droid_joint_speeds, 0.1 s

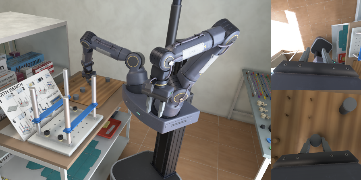R joints 45 62 -47 79 30 23 47, 169 -713 758, -24 -27 -93, -76 65 0, 37. L joints -15 -12 -22 113 -25 77 25, 296 338 1139, 0 0 -100, 43 -90 0, 42. Torso joints 576. Base. Camera 765 898 1618, -48 -74 -47, -86 51 8

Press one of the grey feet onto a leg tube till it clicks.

[0.00, 0.00, 0.00, 0.00, 0.00, 0.00, 0.00, 0.73, 0.00, 0.00, 0.00, 0.00, 0.00, 0.00, 0.00, 0.62, 0.000, 0.000, 0.000, 0.00]
